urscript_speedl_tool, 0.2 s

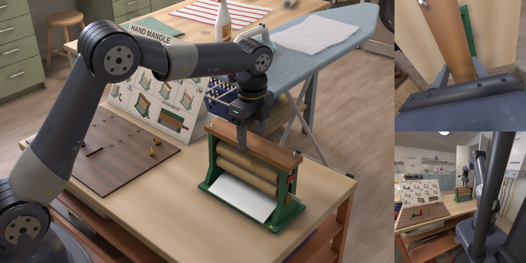R 106 668 979, 0 100 0, 71 -1 71, 55. Base. Camera 860, -2 55 84, 100 4 0

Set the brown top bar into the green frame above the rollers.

speedl(in_tool([0.000, 0.000, -0.006, 0.00, 0.00, 0.00]), a=5)
rq_move(149)
set_base([0.000, 0.000, 0.00])
